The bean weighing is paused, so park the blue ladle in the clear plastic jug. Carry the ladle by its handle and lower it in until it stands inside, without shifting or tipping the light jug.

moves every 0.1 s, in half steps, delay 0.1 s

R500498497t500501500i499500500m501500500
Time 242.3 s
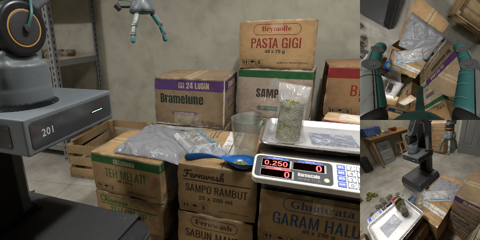C518 R467509536500600500536500593142t500418647i571541647m429541647e433421470

R505508490499500498500t500512500i490494500m510494500
R513524475495502494500
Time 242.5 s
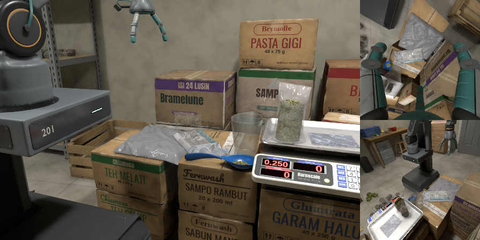C518 R467510536500600500536500593141t500422647i568539647m432539647e433420470

R524544458491502489500t500510499i491495499m509495499
R532562443488502484500t500507499i491495499m509495499
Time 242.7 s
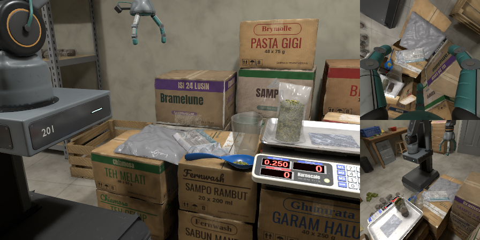C518 R469513533503600497537502593124t500430647i560535647m440535647e433421470

R539576432486502481500t500506500i490495500m510495500
R542584424484502479500t500505500i490494500m510494500
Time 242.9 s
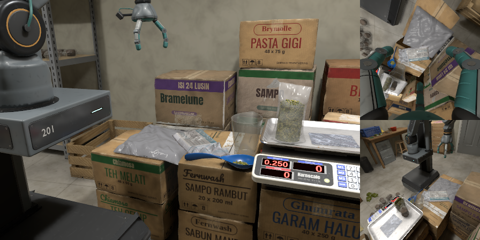C518 R473519527508599493537503593112t500435646i555532646m445532646e434421470

R545590421483502478500t500506500i489494500m511494500
R547592420483502478500t500507500i490494500m510494500
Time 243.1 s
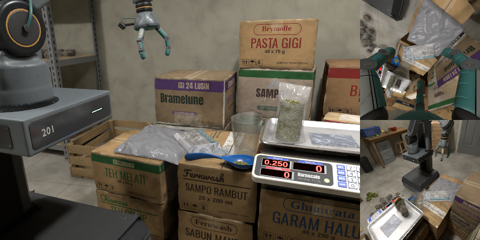C518 R477527520514598488538505592101t500438646i549528647m451528647e435422470

R547594420485502476500t500508500i490494500m510494500
R548596421486500478500t500508500i490494500m510494500
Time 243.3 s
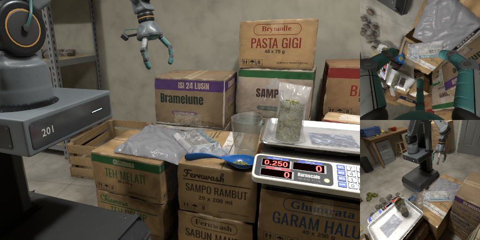C518 R481536513521596483539507592088t500443647i543525647m457525647e438424472

R548596424486500478500t500509500i490494500m510494500
R548598424486498478500t500509500i490494500m510494500
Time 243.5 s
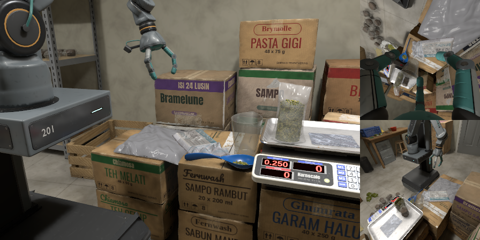C518 R486544506527594479540508591075t500448646i537521647m463521647e441427474

R548600427489498478500t500511500i490494500m510494500
R546602428489498478500t500512500i496497500m504497500
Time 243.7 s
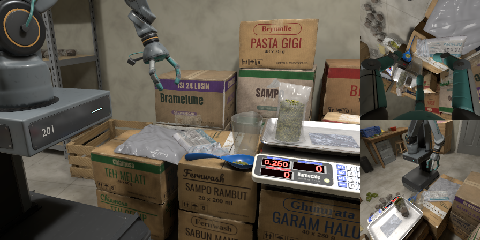C518 R490553500533591476540510591062t500454647i531518647m469518647e444431477

R547604432492498478500t500512500i496497500m504497500
R547604435492496478500t500512500i497499500m503498500
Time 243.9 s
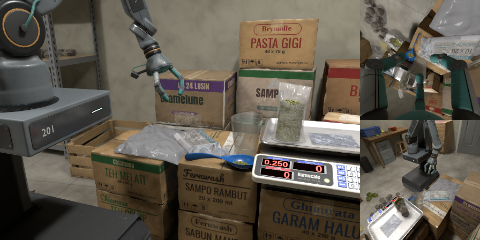C518 R494562494539588473540510591054t500462647i529516647m471516647e449437480

R548604440496494477500t500503499i492496498m508496498
R548602445499494477500t500511496i482490493m518490493
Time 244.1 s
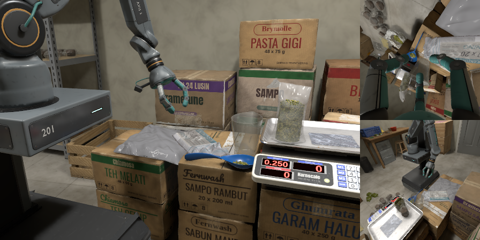C518 R499571488545585472539509592045t500468646i526515646m474515646e454444483

R543596455502492477500t500504499i496497499m505498499
R538584464503492479500t500511498i492495497m508495497
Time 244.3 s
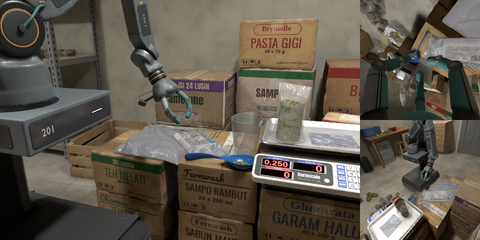C518 R503580484551582473538507592027t500473644i516509643m484509643e459452485

R529568475504492480500t500497503i510506504m490506504
R522552483507494483500t500496502
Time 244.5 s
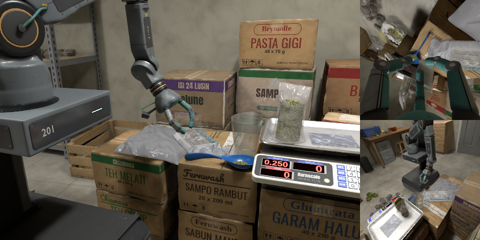C518 R506587482556579475536504593027t500475645i517510644m483510644e462459487

R513534491506494489500
hold
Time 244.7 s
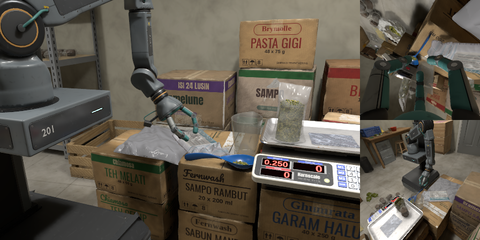C518 R507590481559577478534501594042t500470646i525514647m475514647e464464488

hold
hold
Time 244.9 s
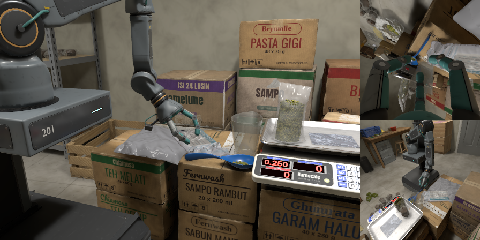C518 R508591481560577479534500594044t500470647i526515647m474515647e465464488

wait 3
R500496497
hold
R500496497
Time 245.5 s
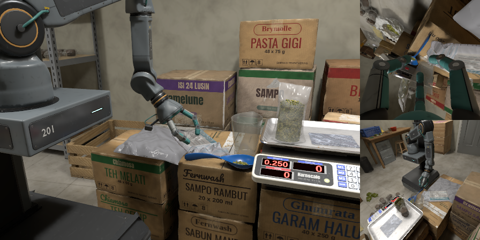C518 R508591481560577479534500594044t500470647i526515647m474515647e465464488

hold
hold
R507508496499500498500t500505500i495497500m505497500
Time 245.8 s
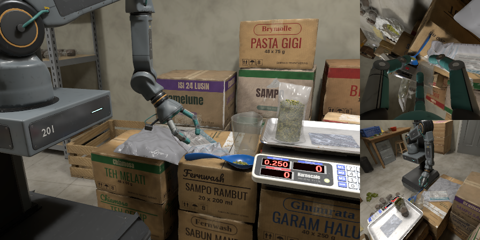C518 R508591481560577479534500594044t500470647i526515647m474515647e465464488

R513520494
R519534491t500505500
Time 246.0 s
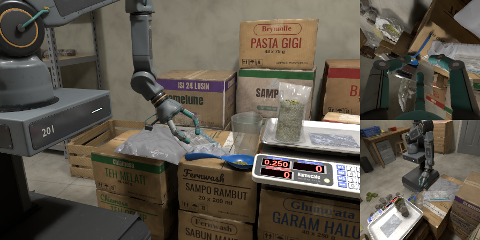C518 R508591480561577479534500594040t500472647i524514647m476514647e466466488

R522540492t500504499i494496498m506496498
R520542493t500501500i499499500m501499500
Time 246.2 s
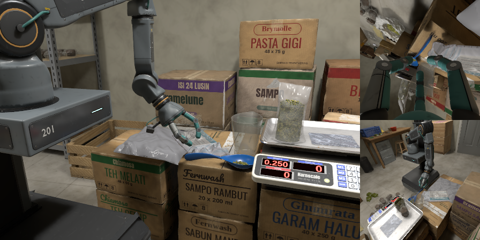C518 R510595480561576478534500594033t500475646i521512647m479512647e468469488

R518540493m499500500
R515534493i502501501
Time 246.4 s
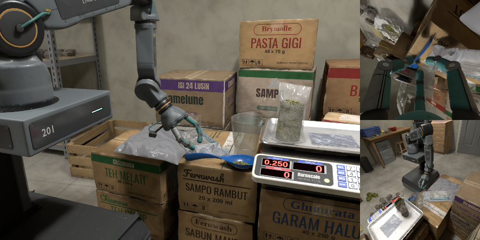C518 R512598479561576478534500594030t500476646i519511646m481511646e469473487

R512526495t500504500i496498500m504498500
R507520496m504498500
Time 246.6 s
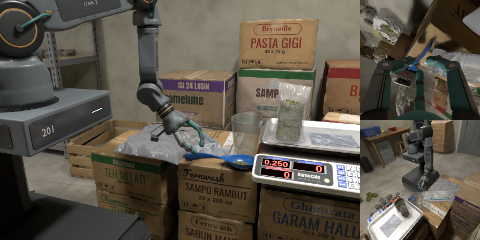C518 R513602478561576478534500594032t500476646i520512647m479512646e471476487

R505516496t500505500i495497500m504498500
R503514495t500504500i496498500m504498500
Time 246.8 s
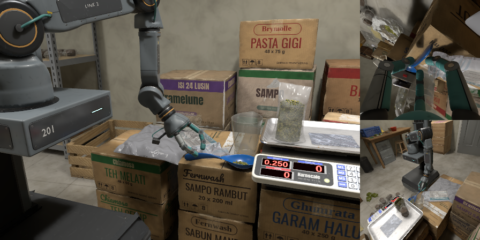C518 R514603478561576478534500594024t500479646i517510647m482510646e471477487

R502510496t500504500i496498500m504498500
R502506496t500505500i496497500m504498500
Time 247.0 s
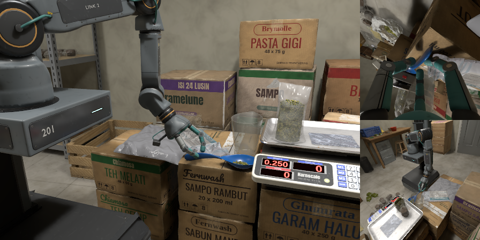C518 R514605478561576478534500594020t500482646i515509647m484509647e472478487

R500504497t500504500i496498500m504498500
Rt500505500i495498500m504498500
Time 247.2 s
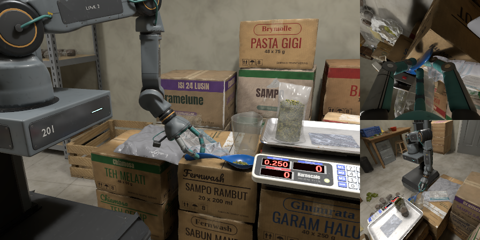C518 R514605478561576478533500594014t500485646i513507647m487508647e472479487

Rt500505500i495498500m504497500
Rt500505500i495497500m504497500
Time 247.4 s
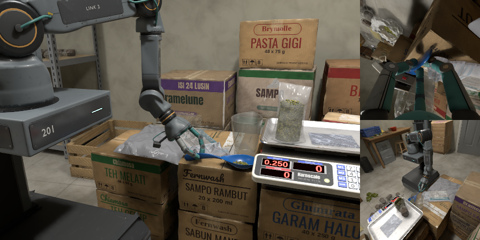C518 R514606478561576478534500594009t500487647i510506647m489507647e472479487

Rt500499500i500499500m505497500
Rm506496499
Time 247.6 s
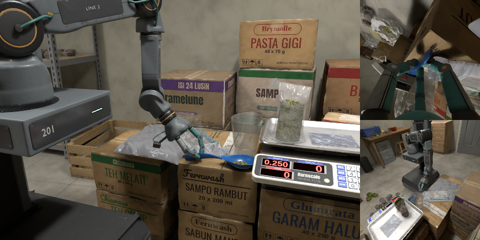C518 R514606478561576478534500594007t500488647i509506648m490506648e472479487

Rm506496499
Rt500502499i498499499m502498499
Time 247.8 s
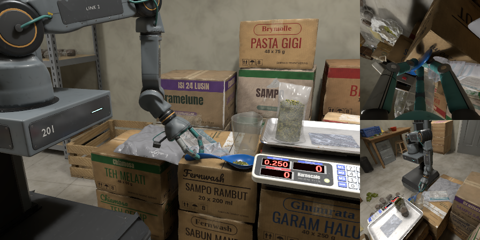C518 R514606478561576478533500594006t500486647i509505647m493505648e472479487

Rt500510496i490494494m509494494
Rt500516492i481489488m517490487
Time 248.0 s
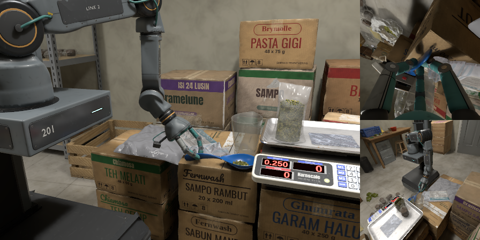C518 R514606478561576478534500594005t500486647i509505647m494504647e472479487

Rt500520489i477486483m523486482
Rm522486482
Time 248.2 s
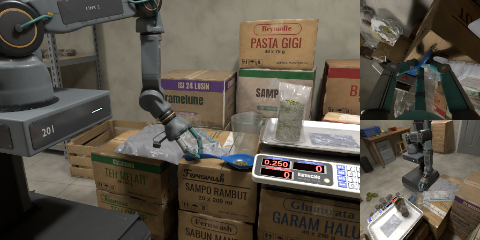C518 R514606478561576478534500594001t500488647i506504646m495504646e472479487

hold
hold
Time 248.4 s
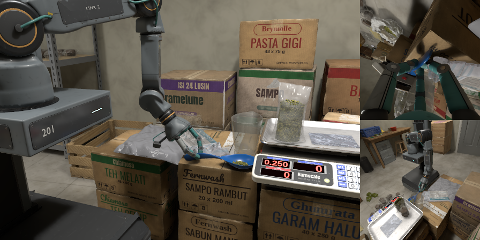C518 R514606478561576478534500594000t500488646i506504646m495504646e472479487

R496484498498504501500
R492468499498506504500
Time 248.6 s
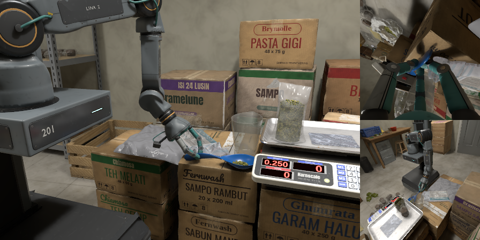C518 R514606478561576478534500594000t500488646i506504646m495504646e472479487

R484446500498510507500
R480432501497514508500
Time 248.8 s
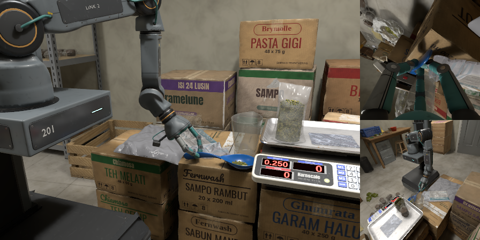C518 R513603477559577476536501593000t500488646i506504646m495504646e471474487

R479412503496516511500
R480398504496518514500
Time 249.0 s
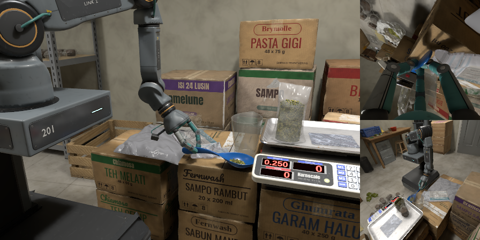C518 R512597477556578473539503592000t500488646i506504646m495504646e468467486

R485386507497518515500
R491380511497518515500
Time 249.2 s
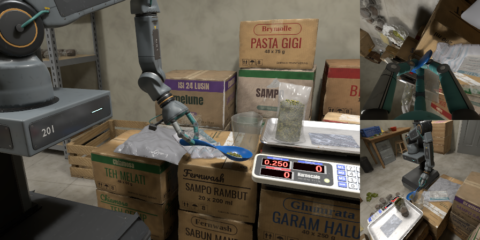C518 R510588478551580470544506590000t500488646i506504646m495504646e465458484

R500378516500516516500
R507378520503512516500
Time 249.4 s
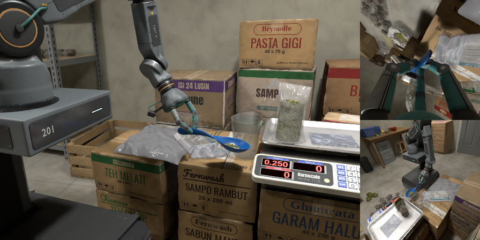C518 R509578479546582467548508587000t500488646i506504646m495504646e462449480

R516386528507510518500
R521396537509506519500
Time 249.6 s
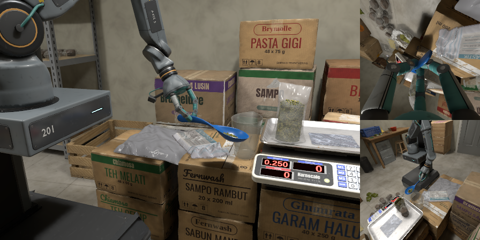C518 R509567481541585466551510586000t500488646i506504646m495504646e460441476

R531408548511504519500
R537420555513500521500
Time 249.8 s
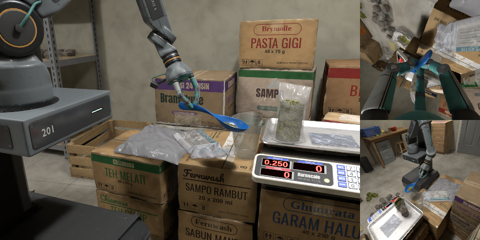C518 R511559484535588468552510585000t500488646i506504646m495504646e459437472

R541432560515498524500
R544442563517494525500
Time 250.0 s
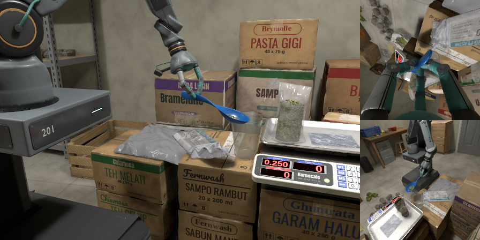C518 R514552489530591471552510585000t500488646i506504646m495504646e459435470

R544452557517494522500
R540462550516494521500
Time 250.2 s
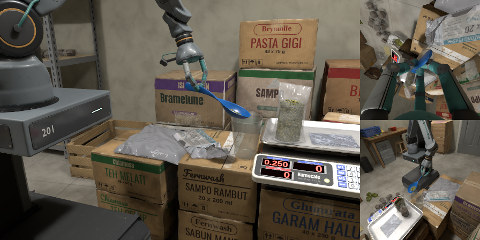C518 R518547495523594476550510586000t500488646i506504646m495504646e461436469

R533472538514494517500
R526480527512496514500
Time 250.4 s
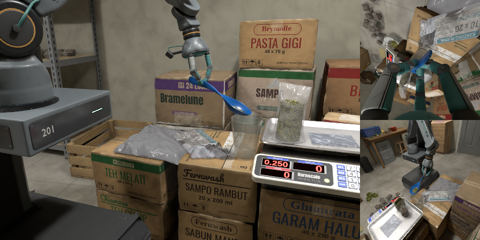C518 R521544500517597481548509587000t500488646i506504646m495504646e463438468

R516488515
R508492506
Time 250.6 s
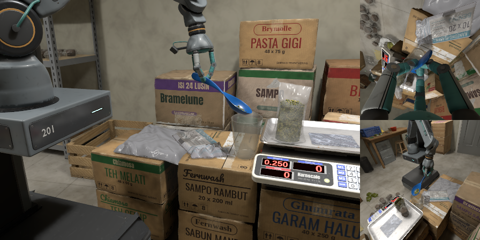C518 R523543502513598485546508588000t500488646i506504646m495504646e465439468

hold
hold
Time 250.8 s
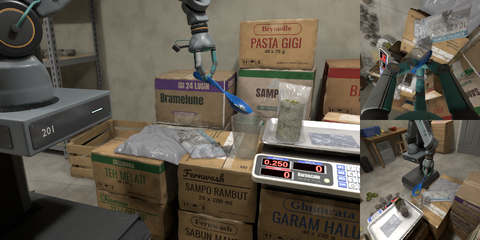C518 R524542503513598485546507588000t500488646i506504646m495504646e465439468

hold
hold
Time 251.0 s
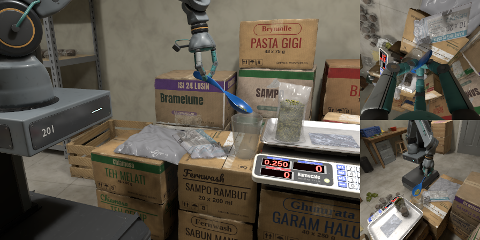C518 R524542503513598485546507588000t500488646i506504646m495504646e465439468

hold
hold
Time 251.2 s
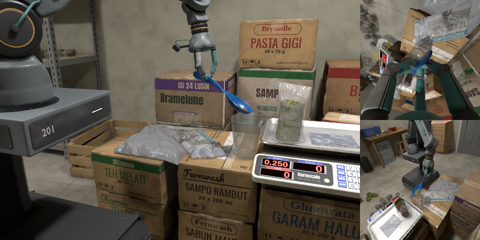C518 R524542503513598485546507588000t500488646i506504646m495504646e465439468

hold
hold
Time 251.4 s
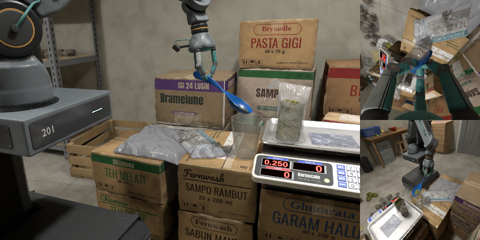C518 R524542503513598485546507588000t500488646i506504646m495504646e465439468

R507498496502498506500
R515498495506498510500
